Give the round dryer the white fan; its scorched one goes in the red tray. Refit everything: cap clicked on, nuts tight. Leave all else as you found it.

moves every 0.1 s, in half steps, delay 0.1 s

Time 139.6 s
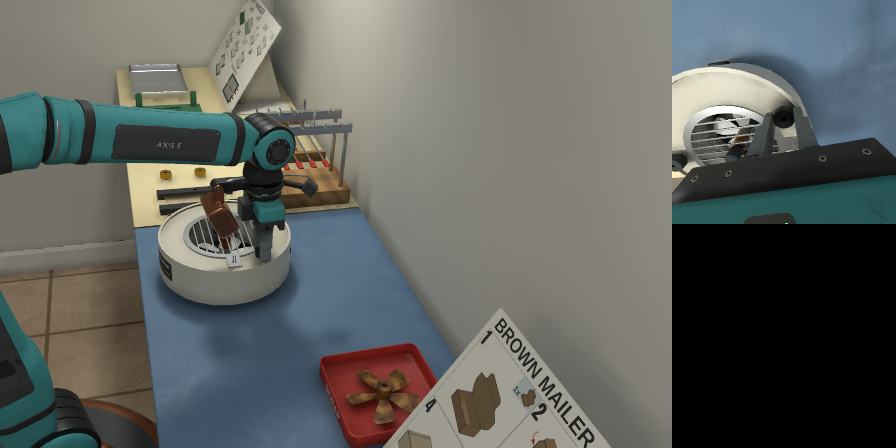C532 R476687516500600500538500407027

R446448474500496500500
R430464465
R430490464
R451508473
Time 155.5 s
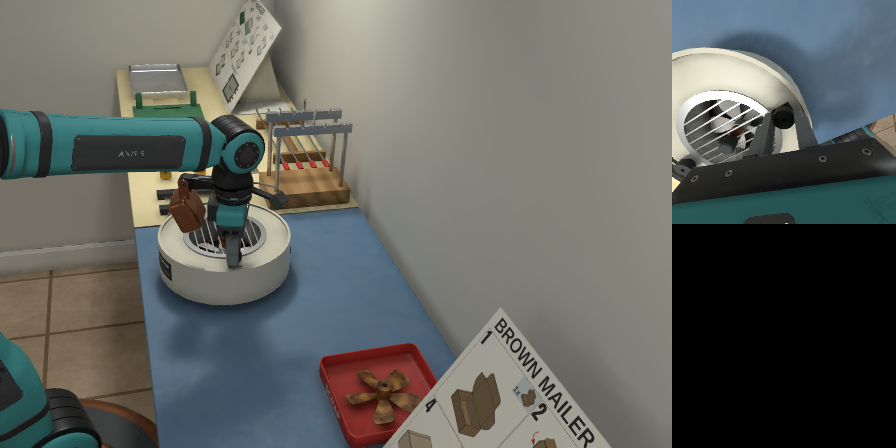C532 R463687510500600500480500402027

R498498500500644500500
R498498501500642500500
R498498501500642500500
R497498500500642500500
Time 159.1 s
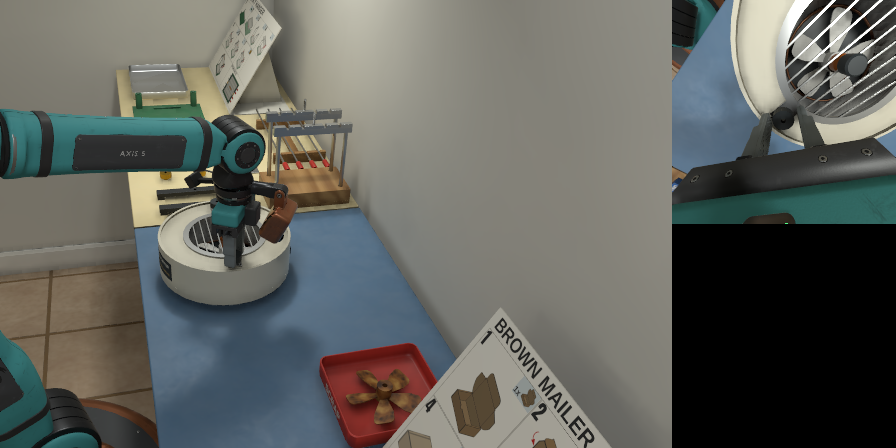C532 R463687510500600500498500600036

R498498500502358500500
R498498500502358500500
R498498499500358500500
R498498499500358500500
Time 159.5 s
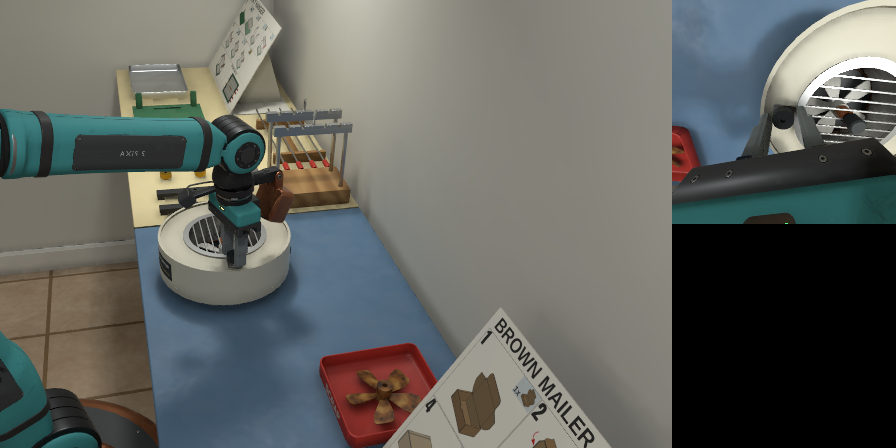C532 R463687510500600500425500567036

R497498500500358500500
R497498499500356500500
R498498501500356500500
R498498500500356500500
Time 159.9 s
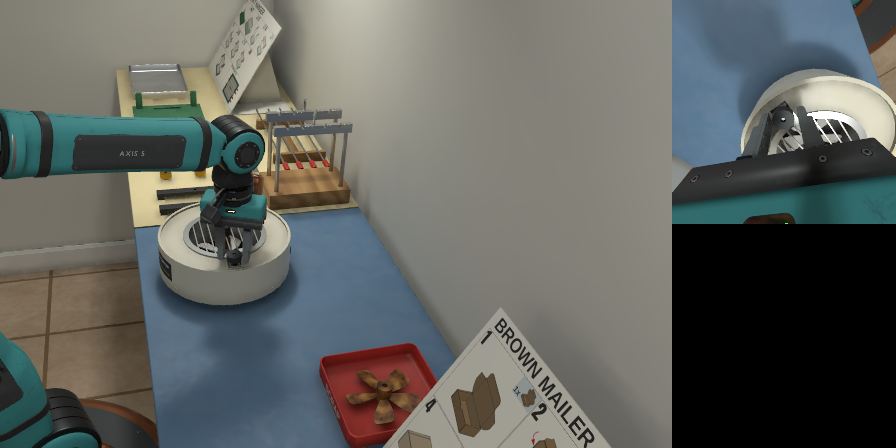C532 R463687510500600500401500490036

R498498500500366500500
R498498499500404500500
R498498499500448500500
hold
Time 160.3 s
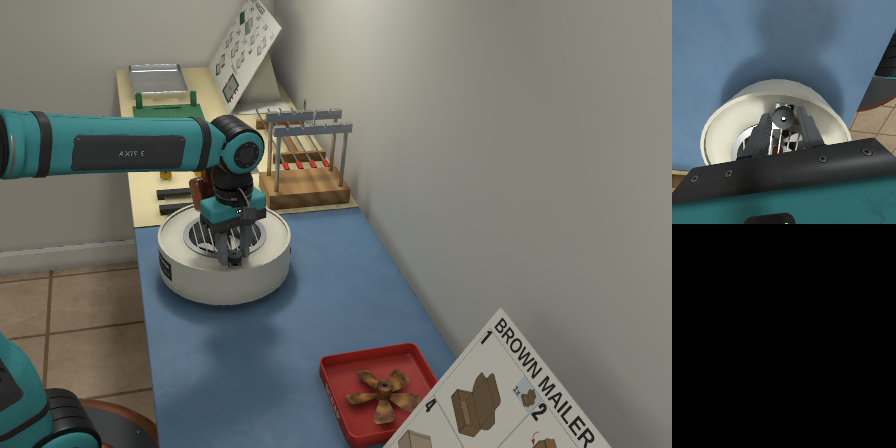C532 R463687510500600500425500434036

hold
hold
hold
R497498500500546500481
R497500500500592500500
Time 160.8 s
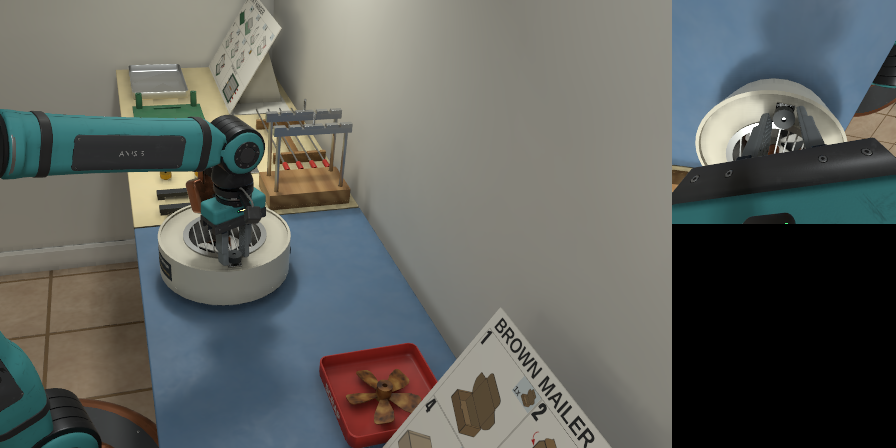C532 R463687510500600500426500433036

R497500500500628500500
R497500501500640500500
R498500499500642500500
R498500500500642500500
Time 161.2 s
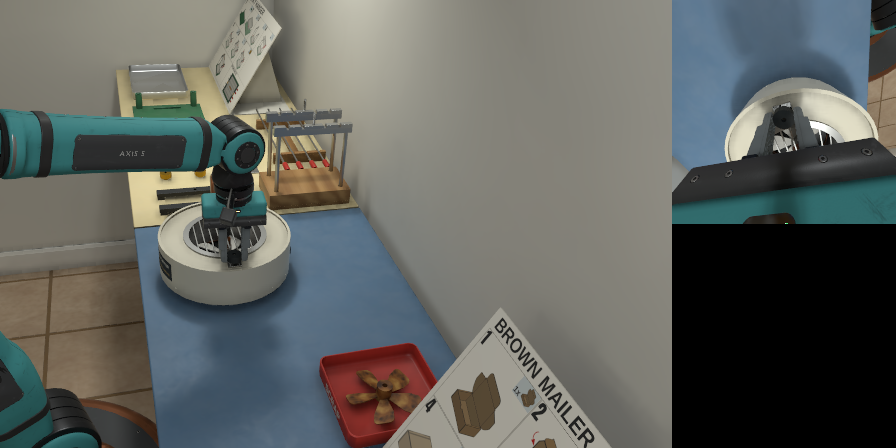C532 R463687510500600500400500497027

R496500500500642500500
R496500499500642500500
R496500500500642500500
R496500501500640500500
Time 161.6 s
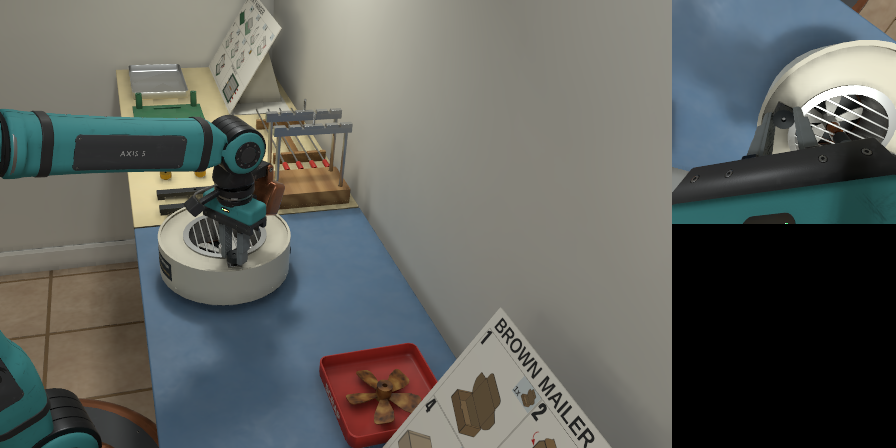C532 R463687510500600500430500571027

R496500499500624500500
R496500500500606500500
R496500501500592500500
R496500501500588500500
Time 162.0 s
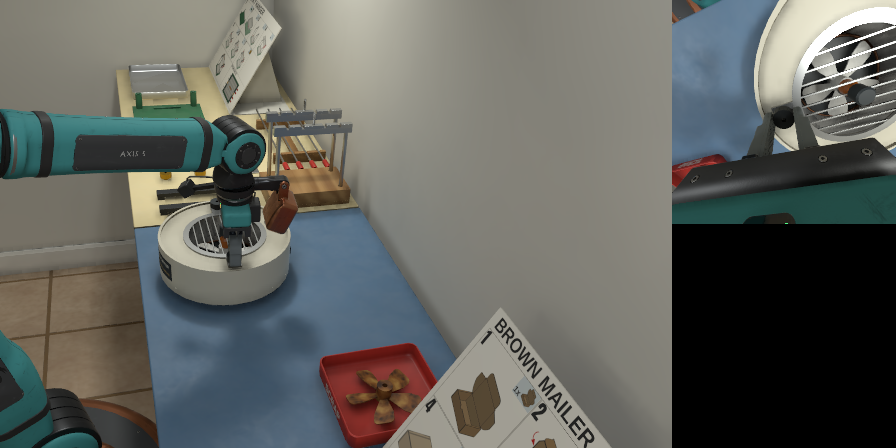C532 R463687510500600500492500600027

R496500502500588500500
R496498500500584500500
R496500501500568500500
R498498501500500500500
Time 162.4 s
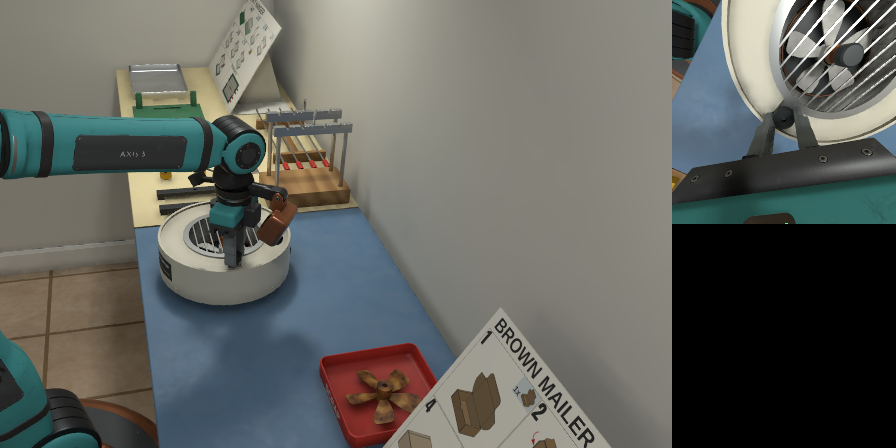C532 R463687509500600500540500592027

hold
hold
hold
hold
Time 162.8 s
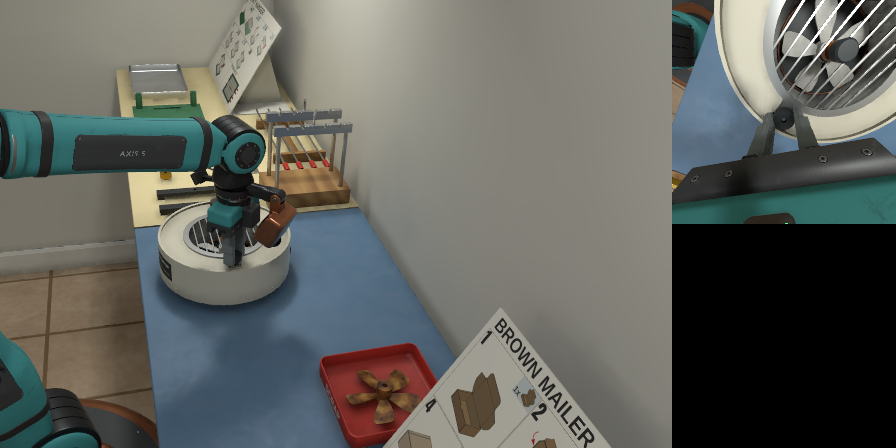C532 R463687510500600500536500593026

R500498500500504500500
R500498500500536500500
R500498500500568500500
R500498500500566500500
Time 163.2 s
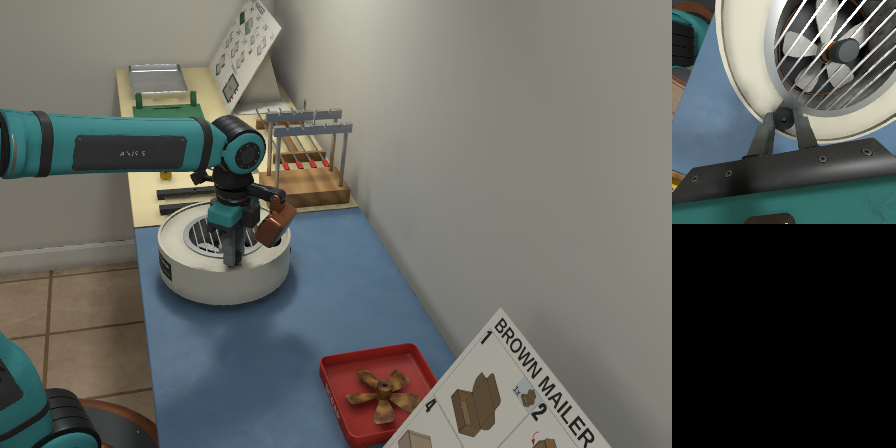C532 R463687510499600500544500590026

R500498500500542500516
hold
hold
hold
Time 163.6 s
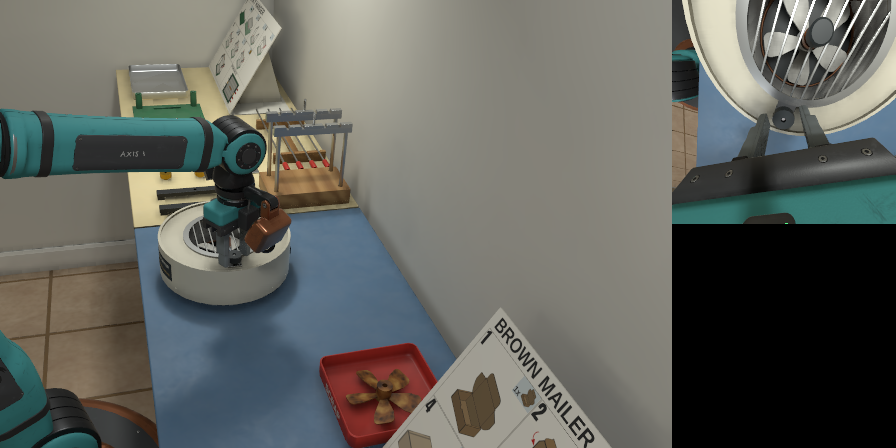C532 R463687510499600500564500577042

hold
hold
R497482500
R497462500502496496505
R498442501508472485500
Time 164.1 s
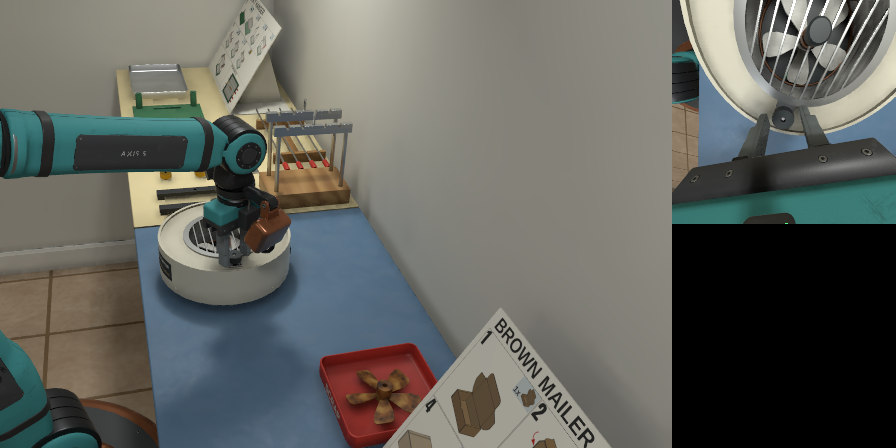C532 R463686510499600500564500577042

R500432500514442473510
R496426498517418459500
R490426492516406450506
R481428487512402444500
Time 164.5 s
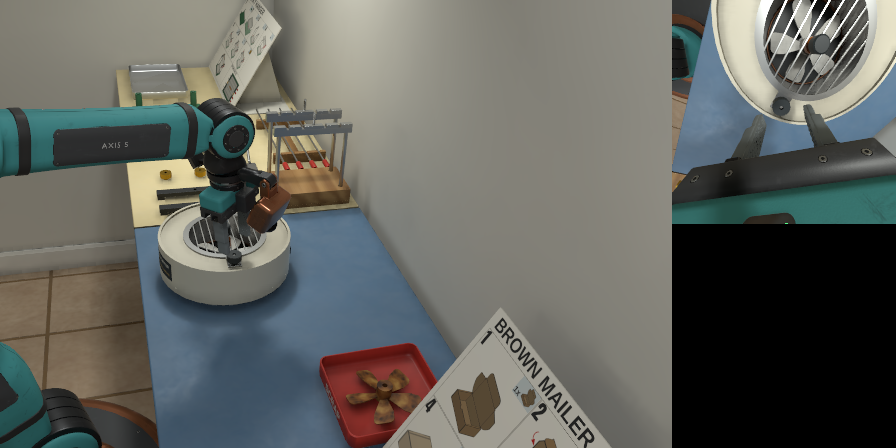C532 R463675510513599509535486593060

R473432481507402438507
R462438475499404434500
R457442469496410430504
R455452467492422433500
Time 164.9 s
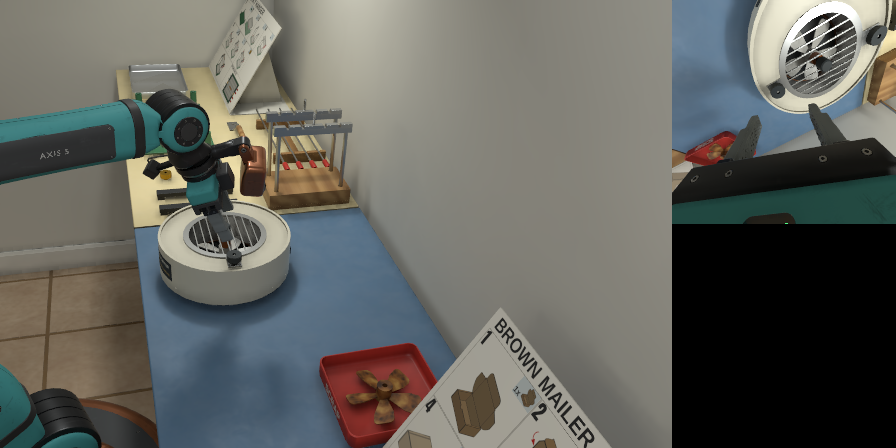C532 R459664506537589527474482595071

R463460472491438442500
R475474483492462462500
R488488493496482481500
R497496500
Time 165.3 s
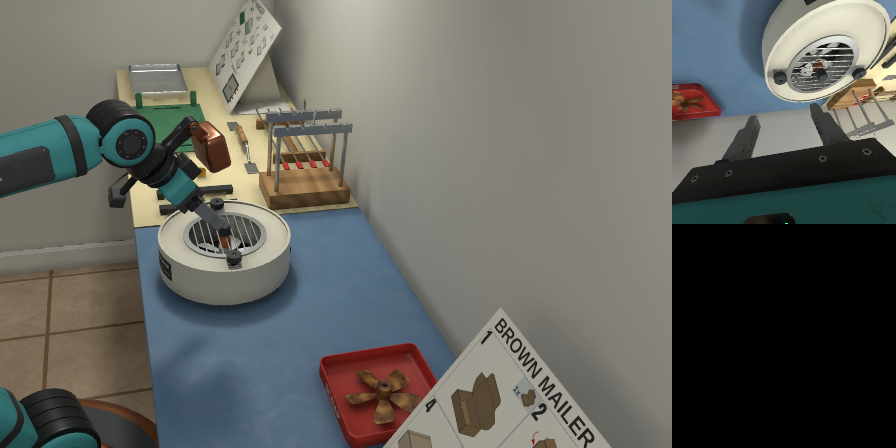C532 R453658502551577538441499581071

hold
hold
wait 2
R503500502
hold
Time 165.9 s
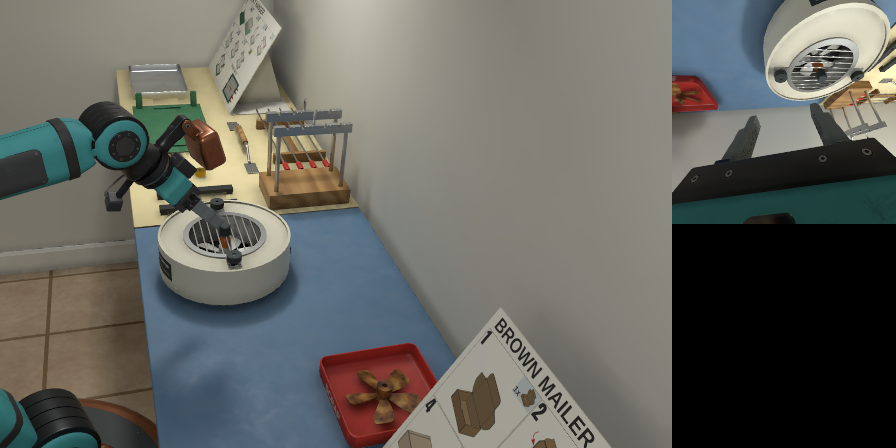C532 R453658502552576539440500580071

hold
R500500503
hold
hold
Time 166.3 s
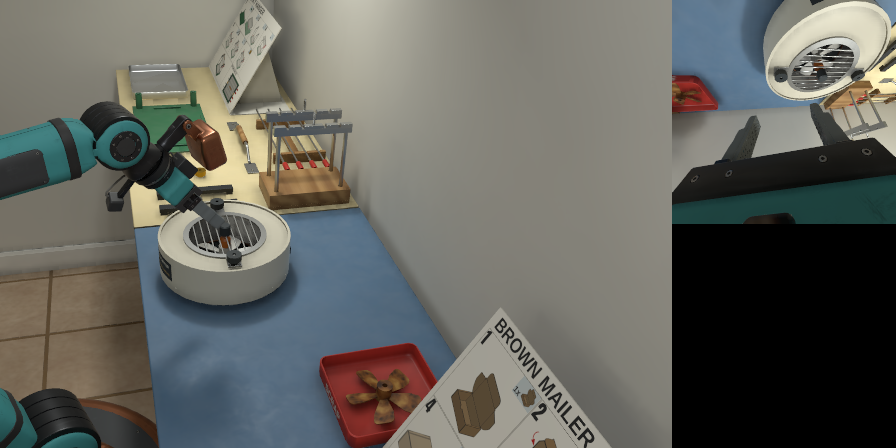C532 R453658502552576539440500580071

hold
hold
hold
hold
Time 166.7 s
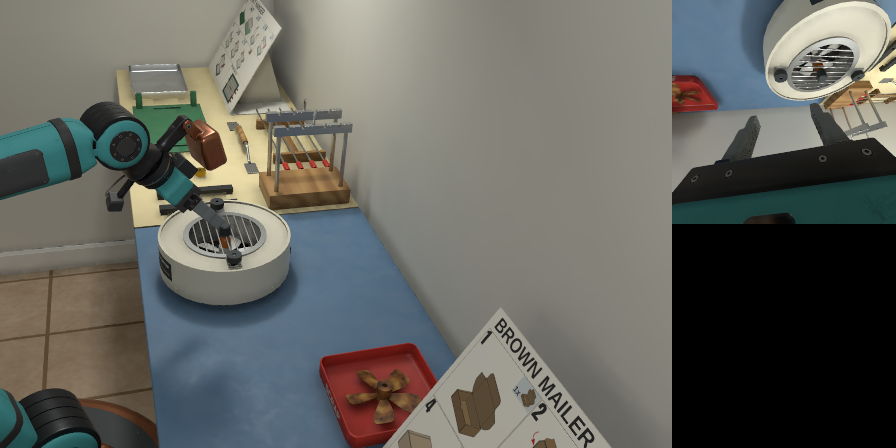C532 R453658502552576539440500580071

hold
hold
hold
hold
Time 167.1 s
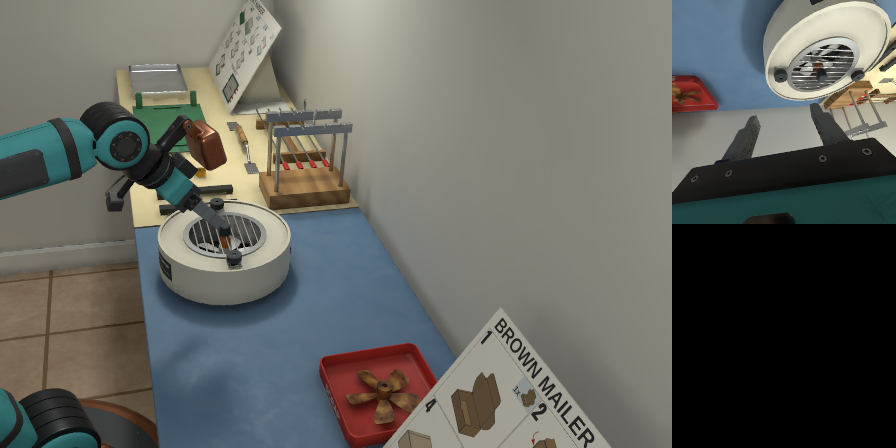C532 R453658502552576539440500580071

done
